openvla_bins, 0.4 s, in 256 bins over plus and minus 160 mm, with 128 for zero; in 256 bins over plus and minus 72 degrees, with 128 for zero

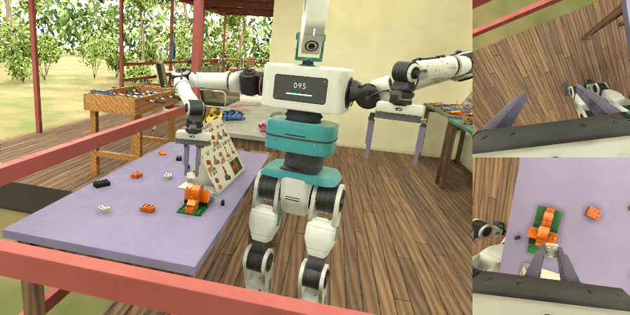R -177 60 1589, -8 96 26, -99 -10 7, 30. L 476 -1 1238, -7 96 26, -91 -17 39, 128. Base. Camera 618, 7 -96 -26

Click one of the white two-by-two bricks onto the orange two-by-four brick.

149 139 127 127 139 131 0 128 128 128 128 128 128 255 128 128 128
